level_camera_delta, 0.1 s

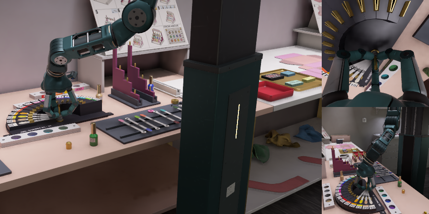R -315 539 1402, 6 100 0, 54 -3 -84, 10, tips 0 -13 137, 11 7 136, -12 7 136. Base. Camera 564, 1 33 94, 100 -4 0

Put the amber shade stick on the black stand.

R500500500500500500502t500498500i501500500m499500500 B500500500
